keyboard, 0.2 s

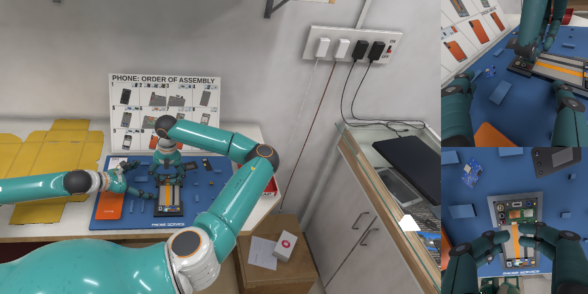R -98 804 728, 1 100 0, 100 -1 7, 12, tips 0 -15 129, 12 14 131, -12 13 131. L -180 812 729, 67 49 55, 55 17 -82, 126, tips 0 74 146, 12 -74 147, -12 -74 147. Base. Camera 849, 7 65 75, 99 -11 0

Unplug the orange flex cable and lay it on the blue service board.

-
